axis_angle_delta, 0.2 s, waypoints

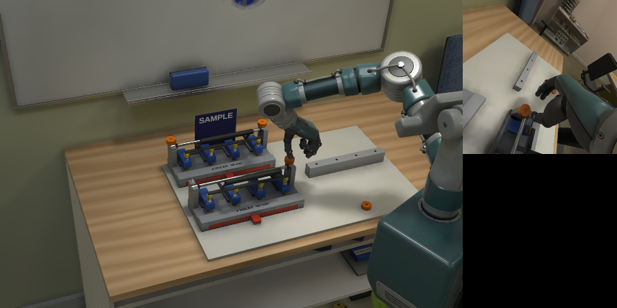R 551 -196 141, 0 0 -100, -45 -89 0, 35, tips 13 22 125, 23 72 125, 6 72 126, -10 42 59, -22 41 53. Camera -320 953 1197, 56 -57 -60, -69 -72 4

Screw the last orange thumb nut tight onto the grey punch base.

position: -4.9 -2.2 -1.0; rotation: -0.06 0.01 1.00 6.6; gripper: 3.6; thumb: 0.0 -0.1 0.0; index: 0.0 0.0 0.0; middle: 0.0 0.0 0.0; ring: 0.0 -0.1 0.4; little: 0.1 -0.1 0.4
